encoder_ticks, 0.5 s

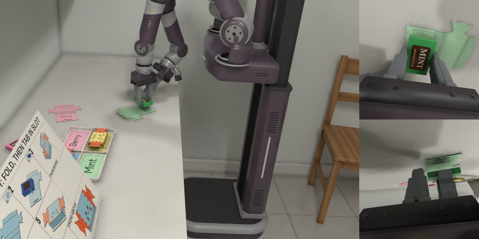R joints -25 46 38 119 -12 -67 -6, 369 0 50, 54 46 -70, -65 76 0, 0. L joints -18 31 42 93 -1 14 -31, 383 82 44, -1 0 -100, 77 64 0, 43. Torso joints 713. Base. Camera 310 1531 712, -5 -89 -46, -100 2 7
1767,2568,2480,3397,1911,1281,1978,0,1838,2405,2530,3104,2041,2206,1693,43,713,0,0,2048

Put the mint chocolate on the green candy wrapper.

1765,2568,2480,3398,1913,1281,1979,0,1840,2417,2535,3096,2054,2193,1678,41,713,0,0,2048
